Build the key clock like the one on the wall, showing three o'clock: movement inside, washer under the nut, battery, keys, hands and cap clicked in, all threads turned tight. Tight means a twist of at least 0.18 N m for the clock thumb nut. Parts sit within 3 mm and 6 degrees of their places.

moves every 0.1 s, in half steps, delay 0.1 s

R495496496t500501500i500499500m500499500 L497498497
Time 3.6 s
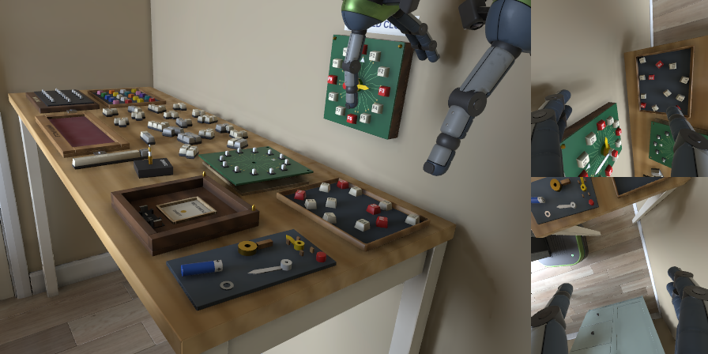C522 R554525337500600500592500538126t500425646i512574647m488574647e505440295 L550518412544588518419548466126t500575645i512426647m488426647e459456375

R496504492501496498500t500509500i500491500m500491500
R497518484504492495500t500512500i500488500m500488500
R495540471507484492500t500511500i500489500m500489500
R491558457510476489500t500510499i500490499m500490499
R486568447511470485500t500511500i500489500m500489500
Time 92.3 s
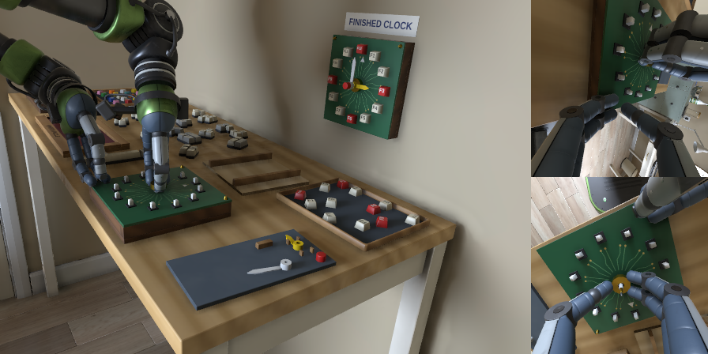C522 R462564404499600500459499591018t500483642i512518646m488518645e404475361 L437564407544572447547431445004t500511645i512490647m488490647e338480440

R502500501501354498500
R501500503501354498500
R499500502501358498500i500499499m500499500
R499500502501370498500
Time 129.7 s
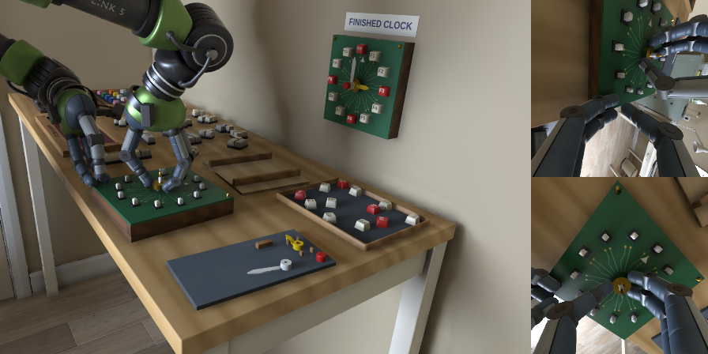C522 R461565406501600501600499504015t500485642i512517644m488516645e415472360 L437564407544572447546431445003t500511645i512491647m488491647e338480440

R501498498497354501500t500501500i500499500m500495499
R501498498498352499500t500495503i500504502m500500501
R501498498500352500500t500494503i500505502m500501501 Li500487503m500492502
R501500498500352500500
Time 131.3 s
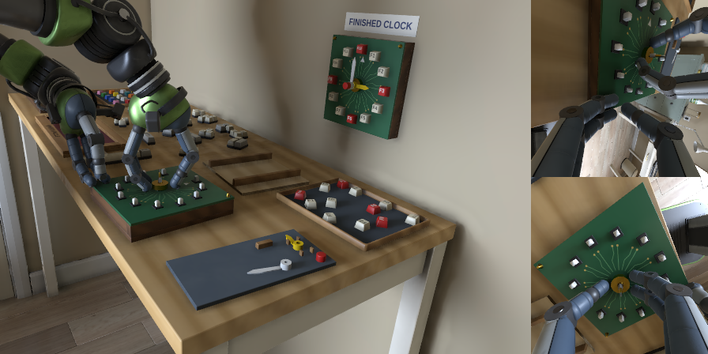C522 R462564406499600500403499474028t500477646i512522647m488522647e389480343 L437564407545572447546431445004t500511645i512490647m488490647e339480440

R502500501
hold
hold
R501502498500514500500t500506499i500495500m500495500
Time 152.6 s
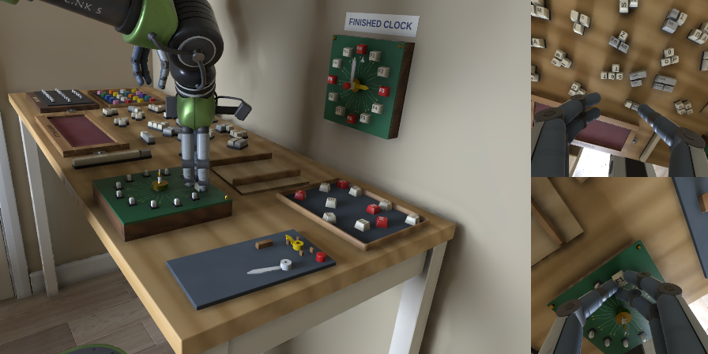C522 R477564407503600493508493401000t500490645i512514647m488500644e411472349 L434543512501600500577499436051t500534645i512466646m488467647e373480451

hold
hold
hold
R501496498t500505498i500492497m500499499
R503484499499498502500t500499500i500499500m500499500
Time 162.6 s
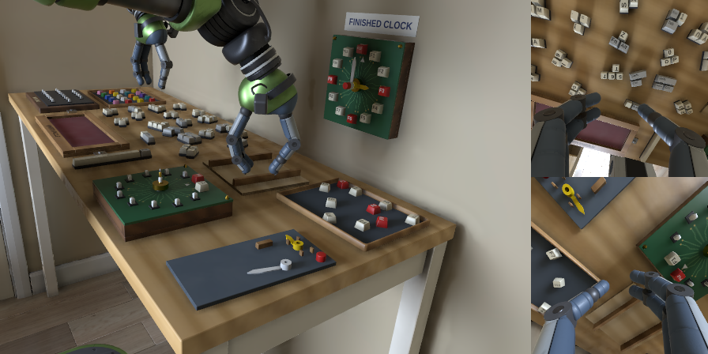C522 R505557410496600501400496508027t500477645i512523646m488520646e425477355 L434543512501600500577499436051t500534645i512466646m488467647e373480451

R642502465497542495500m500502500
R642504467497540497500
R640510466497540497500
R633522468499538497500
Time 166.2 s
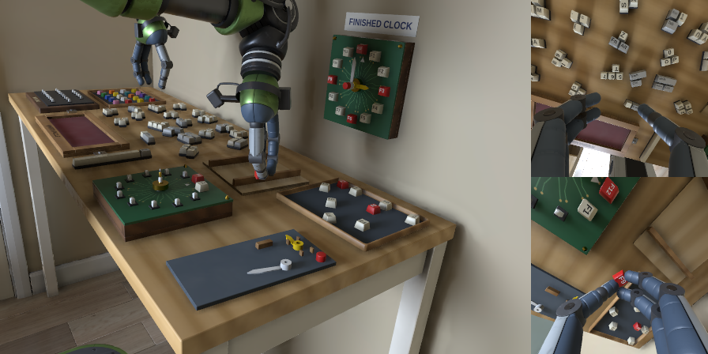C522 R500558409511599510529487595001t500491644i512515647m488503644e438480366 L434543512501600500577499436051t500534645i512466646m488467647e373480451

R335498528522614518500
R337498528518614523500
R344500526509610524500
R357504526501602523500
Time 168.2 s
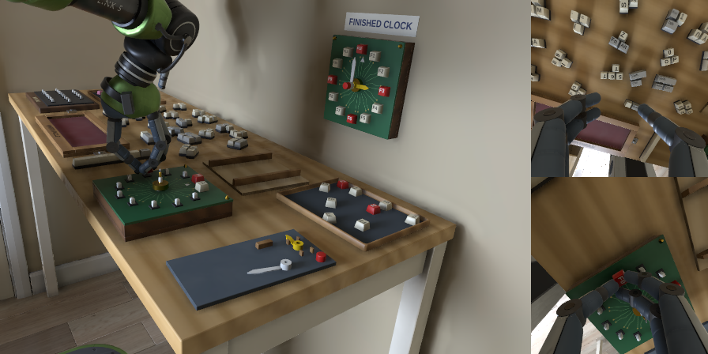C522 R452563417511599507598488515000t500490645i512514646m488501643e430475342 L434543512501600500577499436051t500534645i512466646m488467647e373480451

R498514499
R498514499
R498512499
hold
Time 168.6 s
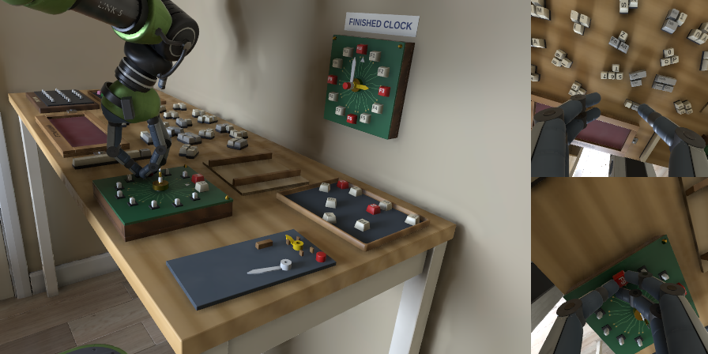C522 R452565417511599507598488515000t500491644i512515646m488501643e430475343 L434543512501600500577499436051t500534645i512466646m488467647e373480451

R501510498
hold
Ri500484494m500498499
hold
R501508498t500505499i500488496
R501498498t500502500i500496499m500499500
R503486499t500499500i500501500m500501500
R515474499500506500500t500498500i500502500m500502500
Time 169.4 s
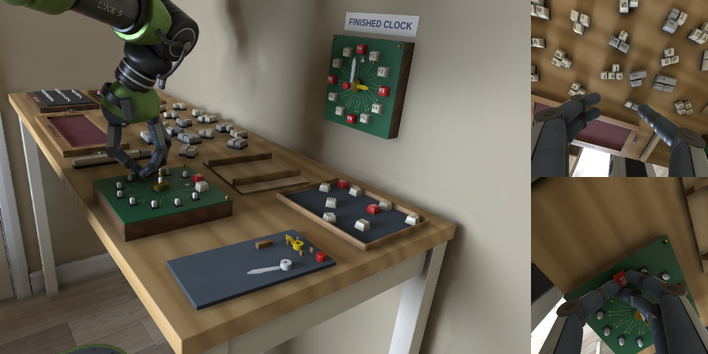C522 R452565417510599508598488515000t500491644i512516647m488501644e430476343 L434543512501600500577499436051t500534645i512466646m488467647e373480451

R537464497499512502500t500497499i500503500m500504500
R571464496499522502500t500497499i500505500m500505500
R603470494497532503500t500489500i500509500m500517502
R628480494496540505500t500489501i500506500m500517503
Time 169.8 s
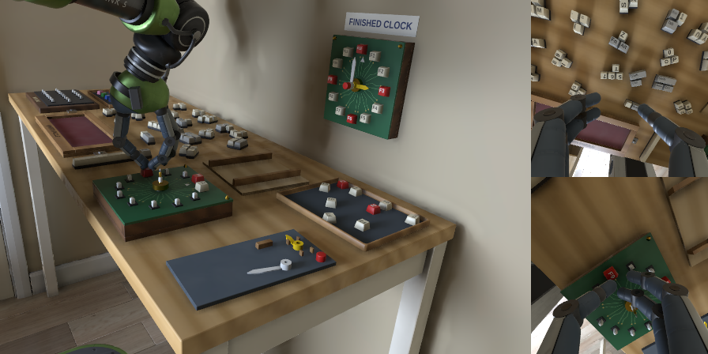C522 R458560417510599507599489509007t500487644i512519647m488504643e427476345 L434542512501600500577499436051t500534645i512466646m488467647e373480451

R642488492496544505500i500502500m500514502
R649494490496544505500m500508501
R649498488496546505500
R651500489496546505500
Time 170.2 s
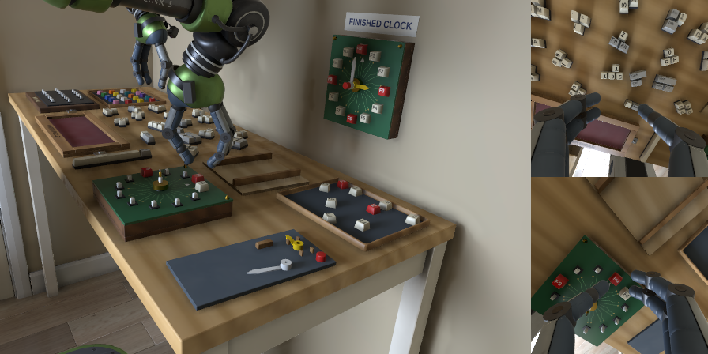C522 R480557416507600503599493485028t500477645i512524647m488521646e428479359 L434543512501600500577499436051t500534645i512466646m488467647e373480451

R649500490498546506500
R649504490498546506500
R645510489500544506500
R638522489501542504500
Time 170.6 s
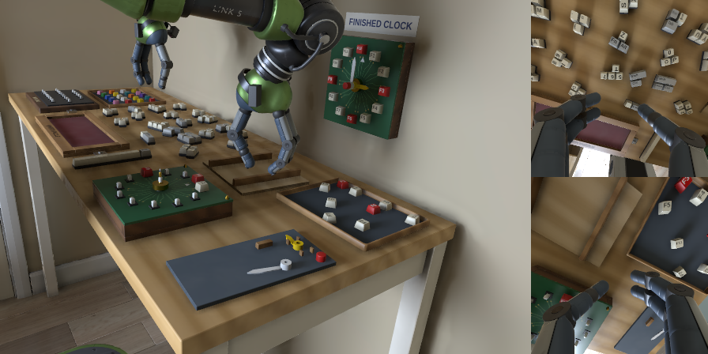C522 R506557414504600500591497459029t500477645i512523647m488522646e444480371 L435543512501600500577499436051t500534645i512466646m488467647e373480451

R627534491501540504500
R599538493499532502500
R571534494499522502500
R537522495500512500500
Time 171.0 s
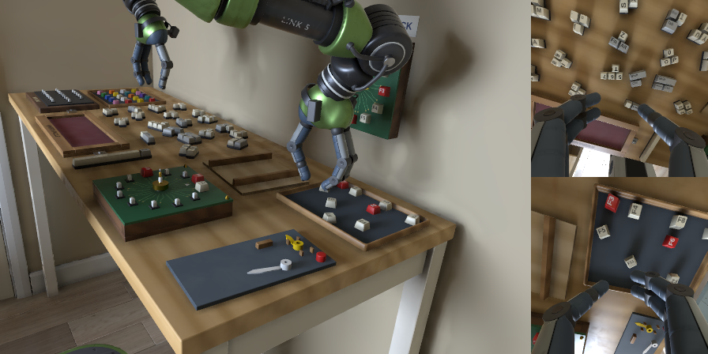C522 R529563412500600500579500439029t500477645i512523647m488522646e465477377 L435543512501600500577499436051t500534645i512466646m488467647e373480451

hold
hold
hold
hold
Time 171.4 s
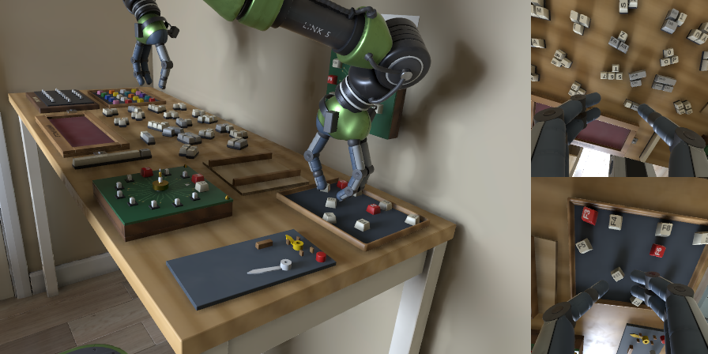C522 R534565412500600500576500435029t500477645i512523647m488522646e471476378 L435543512501600500577499436051t500534645i512466646m488467647e373480451

R496514501t500503501i500496500m500497501
R496530501t500504501i500495500m500496501
R496534501t500504500i500495500m500496500
R496528501501502498500t500505500i500495500m500494500
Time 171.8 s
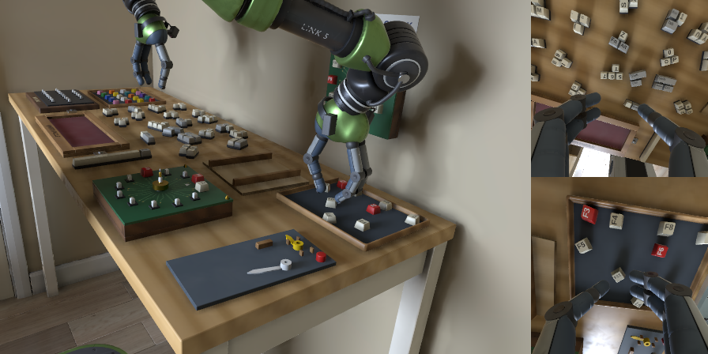C522 R533568412500600500576500435025t500479646i512521647m488521647e471476378 L435543512501600500577499436051t500534645i512466646m488467647e373480451

R498514499t500506500i500495500m500494500
Ri500495500m500495500
Rt500505500i500495500m500494500
Rt500506500i500495500m500494500
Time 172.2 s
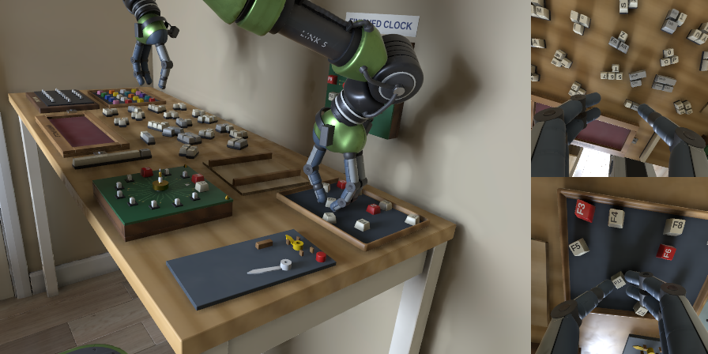C522 R533571412500600500575500434014t500484646i512515647m488516647e473475379 L435543512501600500577499436051t500534645i512466646m488467647e373480451

Rt500506500i500495500m500494500
R499502497t500501499i500500499m500494499
R499498497i500500499m500494499
R497492497t500506498i500495499m500498499
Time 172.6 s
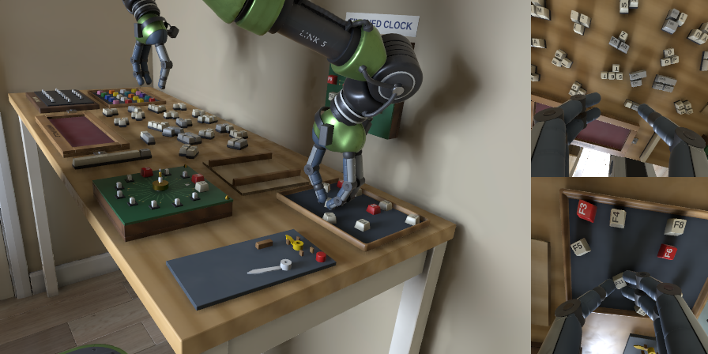C522 R533571412500600500575500434008t500486647i512513648m488510647e473475379 L434543512501600500577499436051t500534645i512466646m488467647e373480451

R485476499498504499500t500509497i500493498m500497498
R468462502498510499500t500511496i500490497m500496497
R434452508501520498500i500489496m500496498
R406450511501530498500t500508497
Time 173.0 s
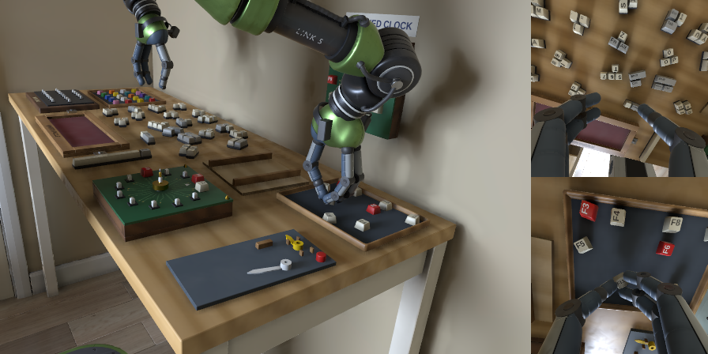C522 R531568412500600500574500432003t500489645i512514647m488505645e468477378 L435543512500600500577499436051t500534645i512466646m488467647e373480451

R377460514501538498500i500488495
R365472514499542497500
R358486516499546497500
R355492517499548497500
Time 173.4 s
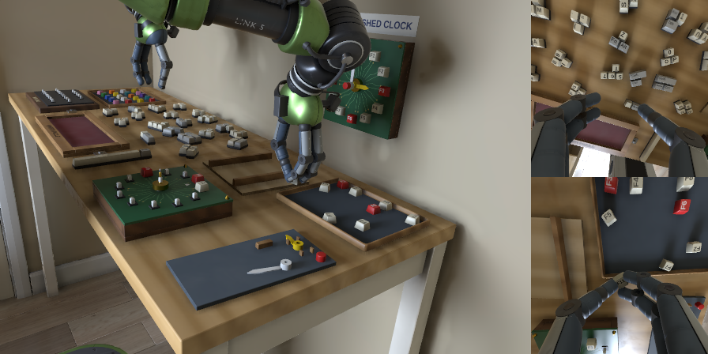C522 R513561414502600499559498419002t500489645i512513647m488504645e445480371 L434543512501600500577499436051t500534645i512466646m488467647e373480451

R355496517499548497500m500499500
R356496516499546497500
R360494515501544498500
R369494514501542498500
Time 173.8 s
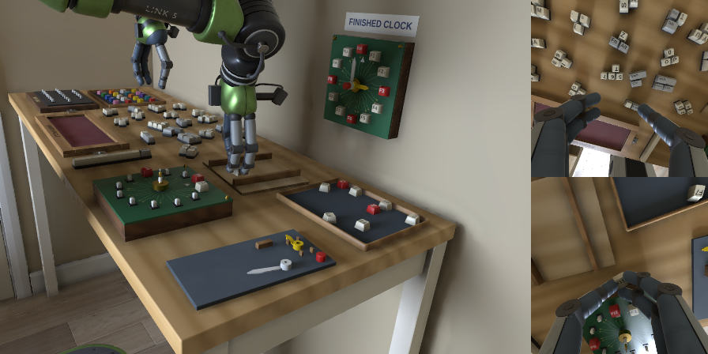C522 R489560418503600496534496406003t500489645i512513647m488504645e424478358 L434543512501600500577499436051t500534645i512466646m488467647e373480451

R398496510501534498500
R428500508503524499500
R461502504502514501500
hold
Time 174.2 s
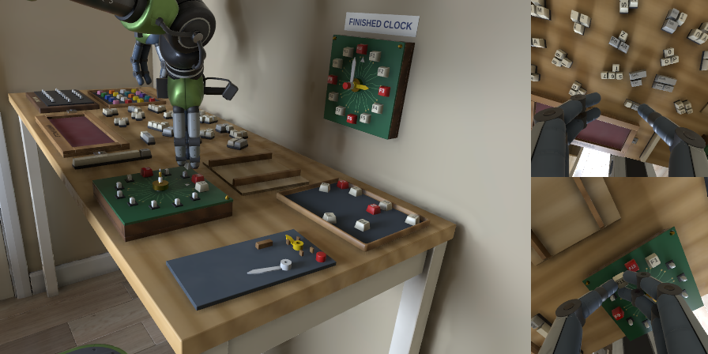C522 R470559420504600495513495401003t500489645i512513647m488504645e420473342 L434542512501600500577499436051t500534645i512466646m488467647e373480451

R496502501
hold
hold
R501502503494490498500t500509497i500487495m500498499
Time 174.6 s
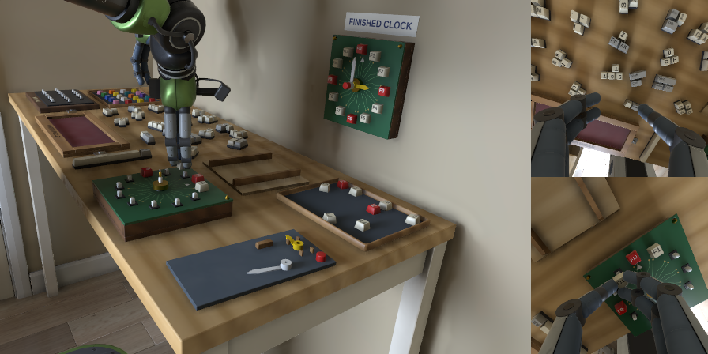C522 R468560420503600496510495401003t500489645i512513647m488504645e421473340 L435543512501600500577499436051t500534645i512466646m488467647e373480451

R503506503491482495500t500511495i500485493m500496498
R503508503491484495500
R502508501i500484493
R500510500
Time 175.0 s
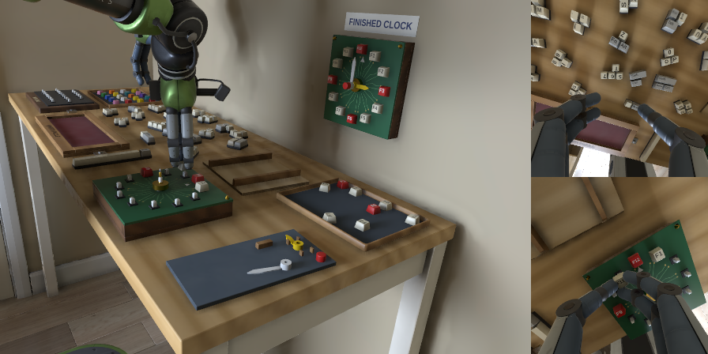C522 R468560421506600492517491402002t500490645i512513647m488504645e423474341 L434543512501600500577499436051t500534645i512466646m488467647e373480451

R500512500
R500514500
R500514500
R499514497
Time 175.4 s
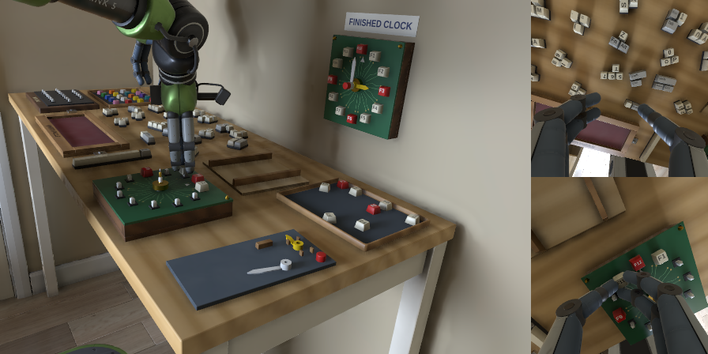C522 R469562421506599492518491402002t500490645i512513647m488503645e423474342 L434543512501600500577499436051t500534645i512466646m488467647e373480451

R499516497
R498514499
R498514499
R501512498t500510496i500485494m500498499
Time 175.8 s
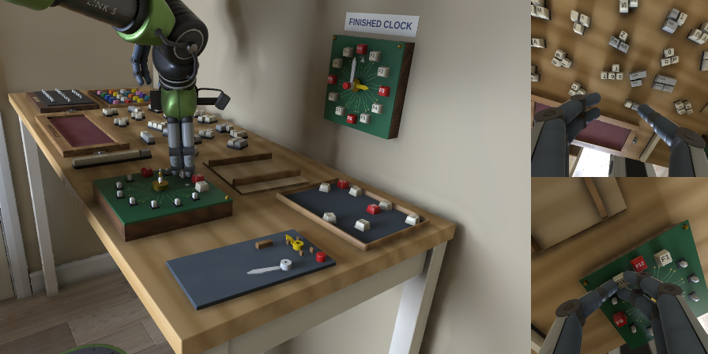C522 R468564421506599492518491402001t500490644i512514647m488503644e424474342 L434543512501600500577499436051t500534645i512466646m488467647e373480451

R501512498
hold
hold
R501500498t500505499i500492498m500499500
R501488496t500499500i500499500m500499500
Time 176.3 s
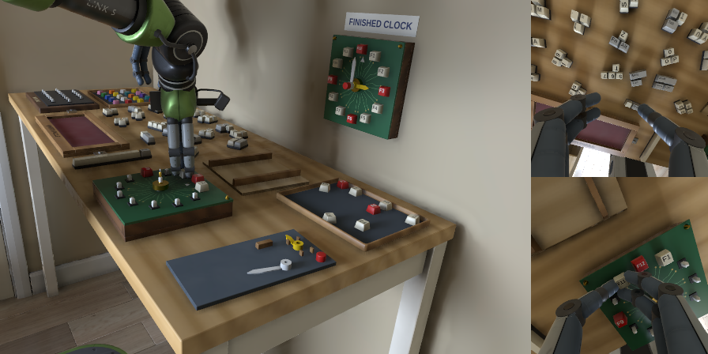C522 R468565421506599492518491402002t500490644i512514647m488504644e424474343 L434543512501600500577499436051t500534645i512466646m488467647e373480451

R513474492t500498500i500501500m500501500
R532464485t500498500i500503500m500503500
R563462475502500501500t500498499i500505500m500505500
R594468466504500501500t500492500i500508500m500512501
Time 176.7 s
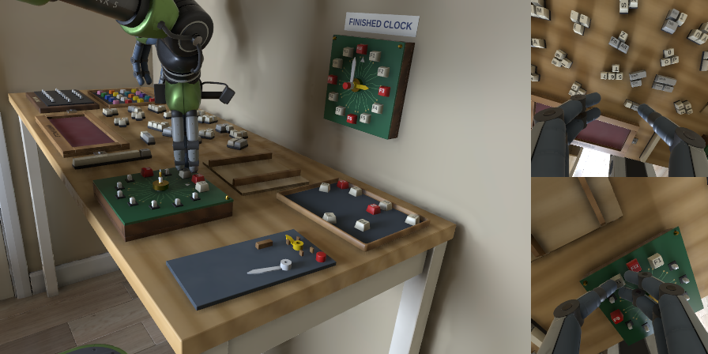C522 R472560420506599492518491402006t500487645i512516647m488506644e422474343 L434543512501600500577499436051t500534645i512466646m488467647e373480451

R616480456505502504500t500490501m500515502
R630488452t500491501m500513502
R635494450503502503500m500508501
R637498448
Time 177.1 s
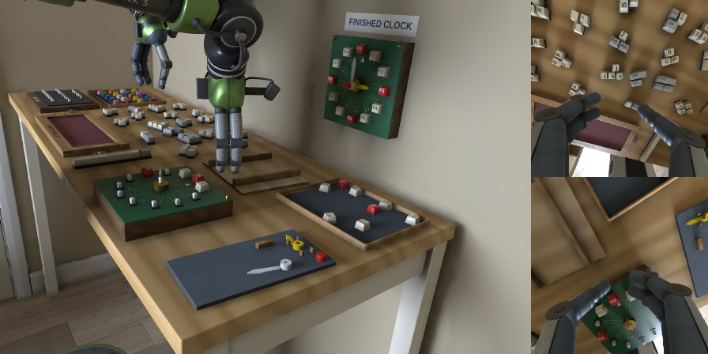C522 R491557413504600495518494402026t500478645i512523647m488520646e419476355 L434542512501600500577499436051t500534645i512466646m488467647e373480451

R637500448503502503500m500502500
R635502448
R633504447504502501500m500501500
R631510448504502501500
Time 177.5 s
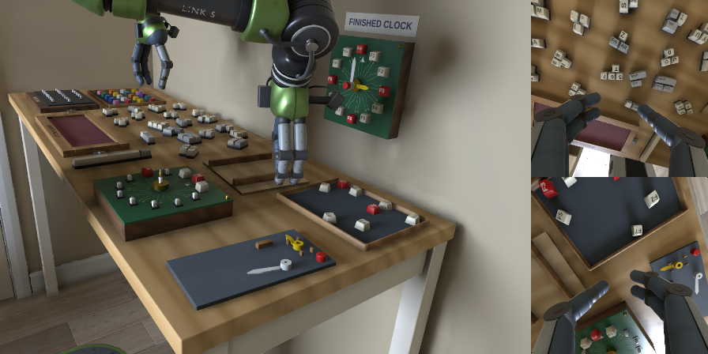C522 R514557404502600497517497401029t500476645i512523647m488522646e433480368 L435543512501600500577499436051t500534645i512466646m488467647e373480451

R626522451504502501500
R616534456
R590538464502500501500
R563534475502500501500
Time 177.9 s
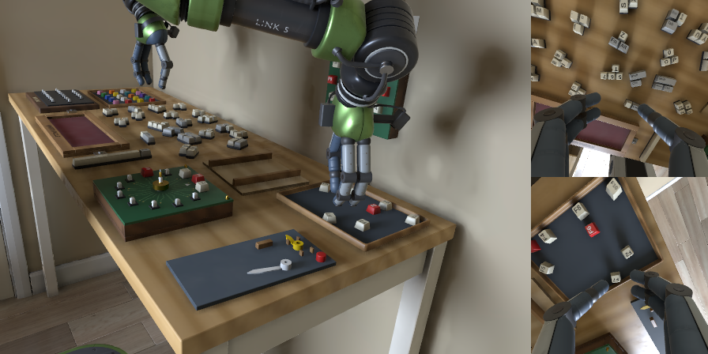C522 R536562396501600499516499401029t500476645i512523647m488523646e454480371 L435543512501600500577499436051t500534645i512466646m488467647e373480451

R532520485
R513508494
hold
hold
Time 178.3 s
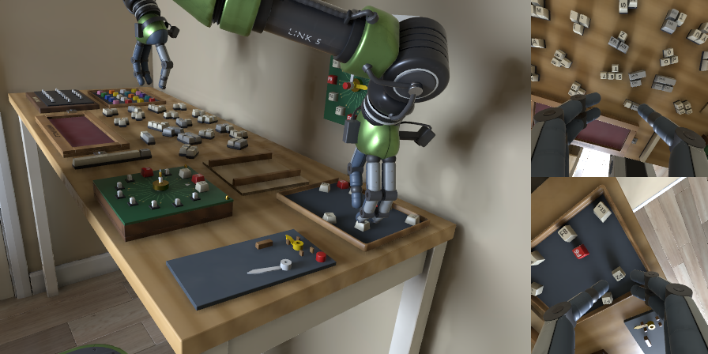C522 R542565393500600500516500401029t500476645i512523647m488523646e464478371 L435543512501600500577499436051t500534645i512466646m488467647e373480451

hold
hold
hold
R498516499500496500500t500505500i500494499m500495500
R497530501500492500500
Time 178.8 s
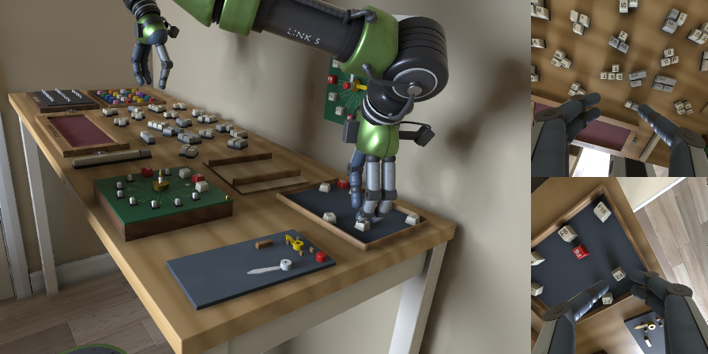C522 R542565393500600500516500401029t500476645i512523647m488523646e464478371 L435543512501600500577499436051t500534645i512466646m488467647e373480451

R497534501t500505500i500494499
R497526501t500505500i500495500m500495500
R498516499500498500500t500505500i500496500m500495500
Rt500505500i500496500
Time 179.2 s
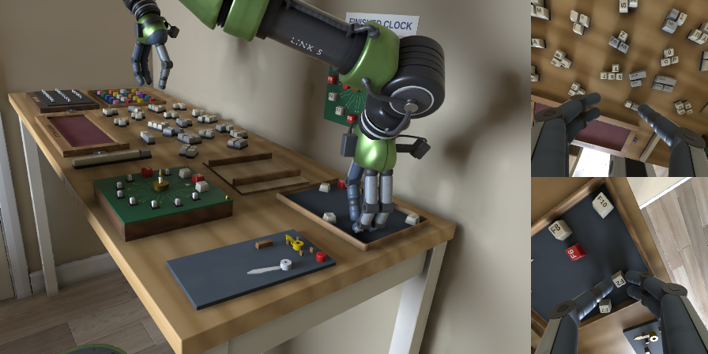C522 R542570393500600500519500402018t500482645i512517646m488518646e467477372 L435543512501600500577499436051t500534645i512466646m488467647e373480451

Rt500505500i500495500m500495500
R499502497t500505500i500495500m500495500
Rt500501500i500499500m500495500
Ri500501499m500495500
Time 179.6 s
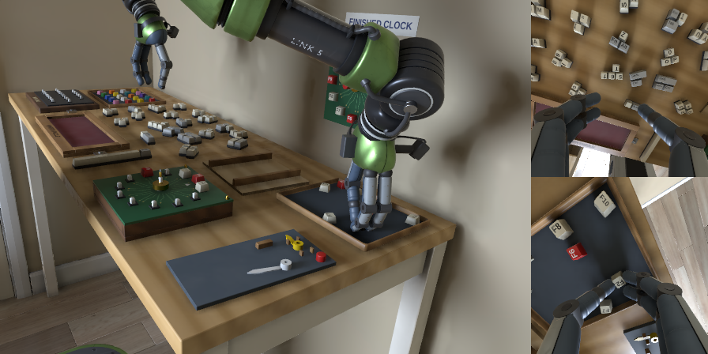C522 R542571394500600500520500402010t500485646i512513647m488511647e468477372 L434543512501600500577499436051t500534645i512466646m488467647e373480451

R499498496m500495500
R497492497498498499500m500495500
R488478498498486499500t500504499i500498500m500499500
R475464500498468499500t500507497i500495499m500498498
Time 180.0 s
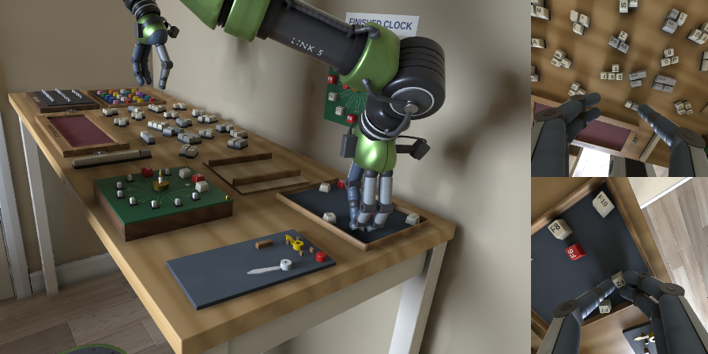C522 R542570393500600500521500402008t500485646i512514646m488506647e468477372 L435543512501600500577499436051t500534645i512466646m488467647e373480451

R455456502500440500500t500509496i500492498m500497497
R436456504499416497500i500492497
R422462506499396491500t500506498i500491497m500498499
R411470507498386487500
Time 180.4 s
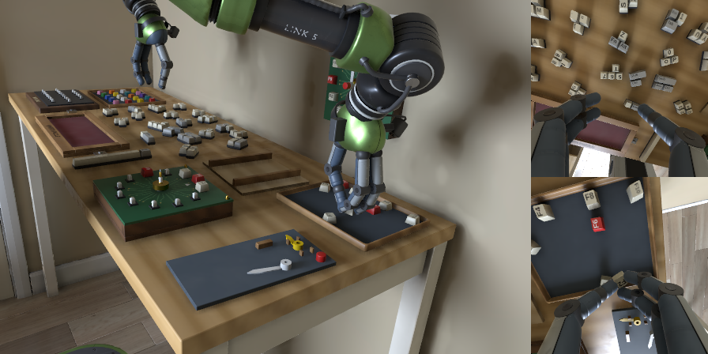C522 R534564394502600500554499416003t500489644i512514647m488503644e463478372 L435543512501600500577499436051t500534645i512466646m488467647e373480451

R410480506499382483500
R408488503498380480500i500490496
R410496504496380482500m500499500
R412498505492380485500
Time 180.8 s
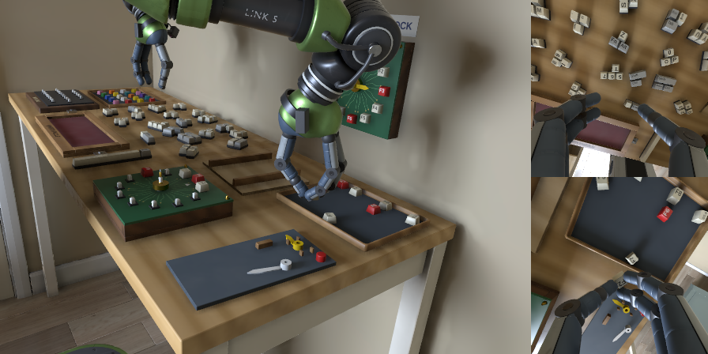C522 R519560395512599503595489471002t500489645i512514647m488503644e450480372 L435543512501600500577499436051t500534645i512466646m488467647e373480451

R412498505491382489500
R412498505490382492500
R412498505489382496500
R414498505488380498500
